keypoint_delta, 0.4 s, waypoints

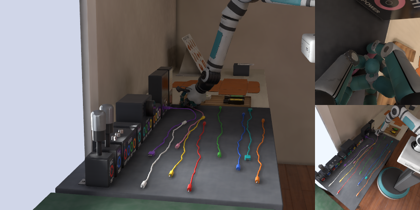R 138 513 2329, -40 67 62, 69 -23 69, 15, tips 0 13 126, 13 -7 148, 7 15 149, 14 -9 105, 22 8 82. Base. Camera 519, 0 21 98, 100 0 0

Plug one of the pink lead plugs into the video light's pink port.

R502503499497503495504501502t500515476i486514489m496488494r498493488l498498512 B500500500
